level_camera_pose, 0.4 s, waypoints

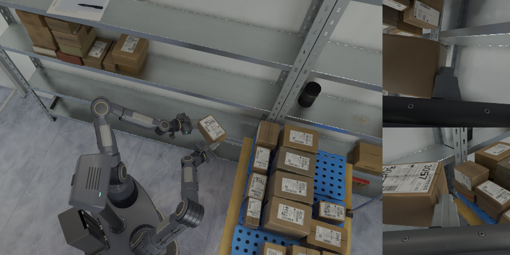R 165 1429 696, 66 34 67, 69 6 -72, 0. L 76 1428 832, 86 34 38, -42 6 91, 0. Base. Camera 2583, 2 87 49, 100 -2 0
R541857424566534567569506428000 L519857458586534538458506591000 B500500500

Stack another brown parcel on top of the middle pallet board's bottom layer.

R552861411577534554555507417000 L539861445593533517479507598000
